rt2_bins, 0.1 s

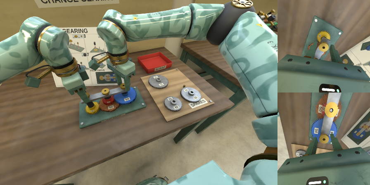R 530 -73 108, -1 0 -100, 90 44 -1, 43. L 529 88 106, 0 0 -100, 97 24 0, 42. Base. Camera 219 -28 411, 62 -23 -75, -35 -94 0

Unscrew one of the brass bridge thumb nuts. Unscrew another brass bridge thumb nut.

0 128 128 128 127 127 83 146 128 128 128 128 128 84 143 128 128 128
